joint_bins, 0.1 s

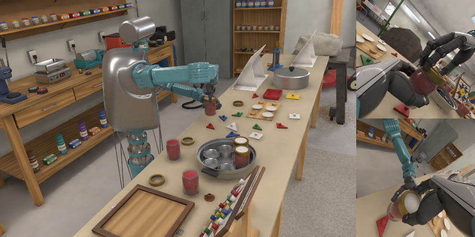R joints 113 51 -115 116 98 -37 -7, 450 -132 177, 0 0 -100, 39 92 0, 66, tips 16 8 124, 24 89 126, 6 88 125. L joints 44 15 -62 74 132 -31 -8, 452 -124 115, -46 -88 -9, -89 46 1, 63, tips 16 -7 125, 24 -85 125, 6 -85 125. Torso joints 304. Base. Camera -122 -1587 818, 22 87 -44, 96 -28 -8

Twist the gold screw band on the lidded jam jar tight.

125 129 134 138 93 116 181 135 128 128 128 128 128 128 128 128 128 127 129 128 132 127 133 129 128 128 128 128 128 128 128 128 128 128 127 128 128 128
